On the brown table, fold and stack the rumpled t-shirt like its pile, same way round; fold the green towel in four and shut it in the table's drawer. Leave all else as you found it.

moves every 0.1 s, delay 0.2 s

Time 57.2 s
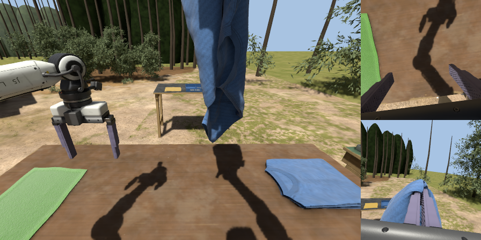C526 R527426365539491592592501461005e537486264 L434580345501600500600499500128e396524280 E500526

L525506495498501489500e498504500
L531505494497501487500e499502499
L536503492497500485500
L541501490496500482500
L545498489495500480500e497510500
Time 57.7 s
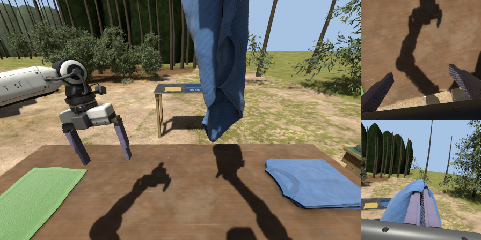C526 R527426365539491592592501461005e536486264 L448583342520598496598479499128e395527281 E500526

L548493489495498478500e497508500
L550487488493497476500e496510499
L550482487492496474500e496512500
L550475489491494473500e495514499
L547468491489493472500e496515500
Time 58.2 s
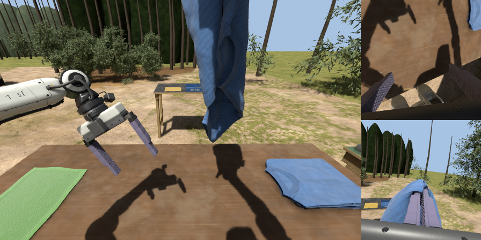C526 R527426365539491592592501461005e536486264 L477578335562577487578438508128e394532281 E500526

L543462494486492471500e496515499
L538457499484490470500e495516498
L531454504482488470500e494517496
L522452511480486471500e494517496
L513452518478485472500e495517496
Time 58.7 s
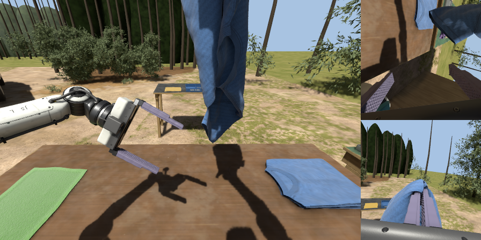C526 R527426365539491592592501461005e537486264 L499556333595529487531414540128e392541280 E500526

L504456525475485473500e495517496
L496463532472485474500e496518496
L488472537470484475500e495518495
L482482541468484477500e494519493
L478495543465485478500e495518494
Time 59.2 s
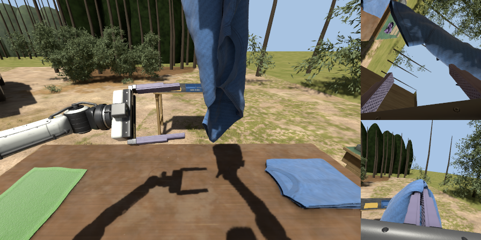C526 R527426365539491592592501461005e537486264 L500535349597479516475443578128e389549278 E500526

Re503498499 L475509542463487480500e495516493
L475522539462488482500e495517492
L477533533461490484500e495516492
L480543526461492485500e495514492
L482549519460494485500e496515492
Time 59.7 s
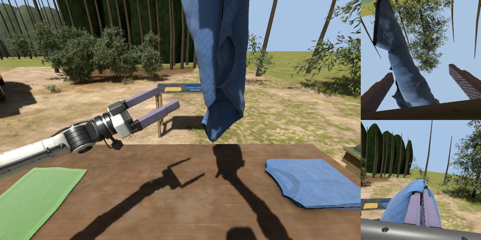C526 R527426365539491592592501461005e536485263 L487542370578475557446519582128e386558274 E500526

L484550513457496482500e496515491
L485546509455497478500e497513492
L486542504455497475500e497512492
L488539498455498474500e499513491
L493536492456499473500e498512492
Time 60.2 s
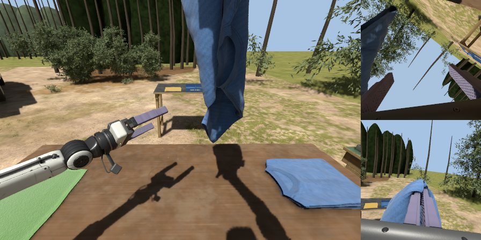C526 R527426365539491592592501461005e536486263 L479566377569500572460583538128e384565270 E500526

L498531487459500473500e498510493
L501525483461501475500
L504518479463502476500
L505512477466503477500
L506507477469503478500
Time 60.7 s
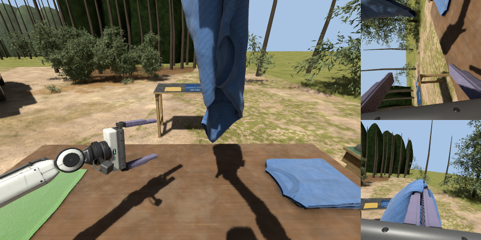C526 R527426365538491592592501461005e536486263 L478584369576521562512588455128e383571266 E500526

L506503478471503480500
L505499479473504481500
L503497480475504482500
L502495483478503483500
L501494486481502485500
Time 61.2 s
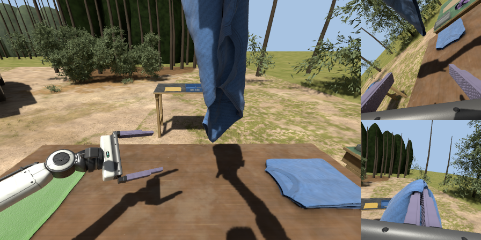C526 R527426365539491592592501461005e536486263 L480585357587519545534542416128e382575262 E500526

L501495488483502488500
L500494490486503490500
L500495492489502491500
L500497495492501494500
L500497497495501496500
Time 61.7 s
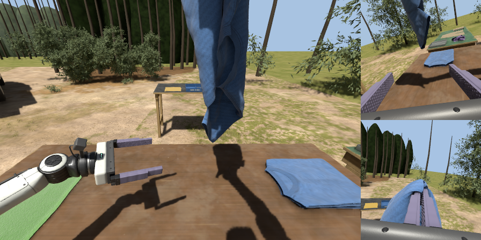C526 R527426365539491592592501461005e536486263 L480582351592511537537508407128e382577260 E500526

L500498498
L500500499
hold
hold
L508501502501500498460
L517502504502500496460e514518505
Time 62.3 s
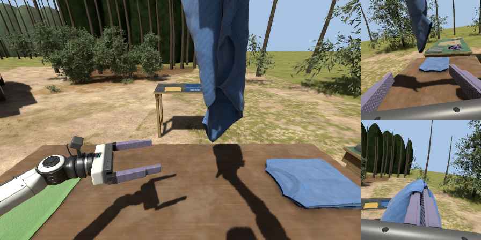C526 R527426365539491592592501461005e536486263 L480581349593509536536500407128e382577259 E500526

L527502507503499493460
L534501509503499491460
L537500510504499491474e536531510
L536500511504498491500e540531508
L536500511503498490500e542527508
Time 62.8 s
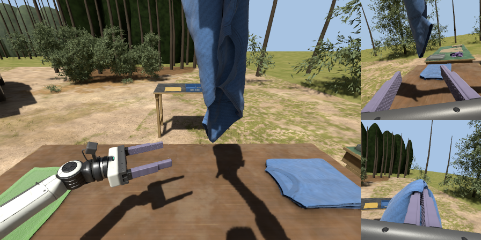C526 R527426365538491592592501461005e536486263 L494582353593496536536500407088e395591264 E500526

L536498512504499490500
L536497512504499491500
L536497512503498492500
L535496513
L535494513e529494517
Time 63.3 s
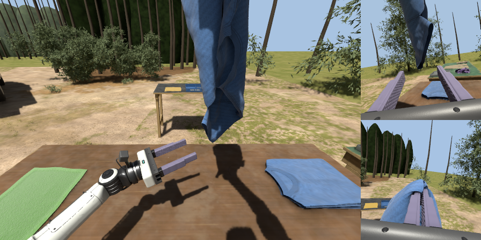C526 R527426365539491592592501461005e537485263 L514581360590477537538500408075e420603269 E500526

L534490514500500500500e526489519
L532489514e526488517
L526490512e521489513
L518493509
L509496504
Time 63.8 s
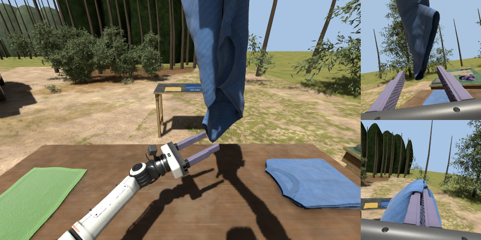C526 R527426365538491592592501461005e537485263 L533576367589474537538500408075e435598278 E500526

hold
hold
hold
hold
L500500500500500500460
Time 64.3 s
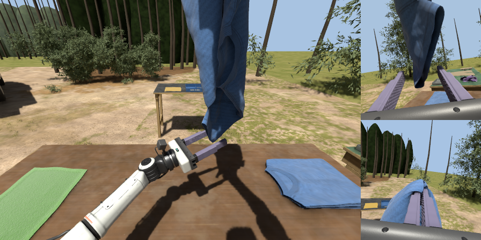C526 R527426365539491592592501461005e536486263 L536575369589474537539500408075e437597279 E500526

L500500500500500500460
L500500500500500500460
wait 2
L500500500500500500460
L500500500500500500461
hold
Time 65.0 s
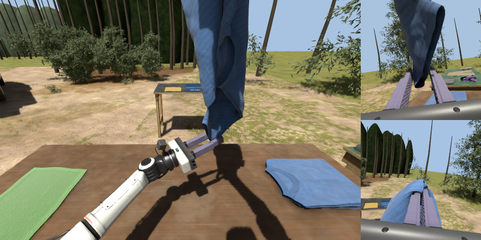C526 R527426365539491592592501461005e536486263 L536575369589474537539500408035e437597279 E500526

hold
hold
hold
hold
hold
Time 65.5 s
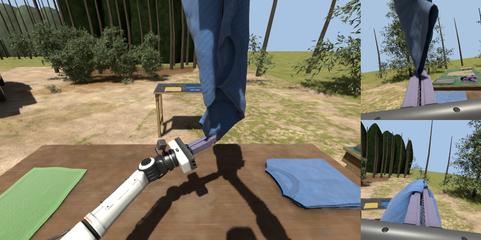C526 R527426365539491592592501461005e536486263 L536575369589474537539500408003e437597279 E500526

hold
hold
hold
hold
hold
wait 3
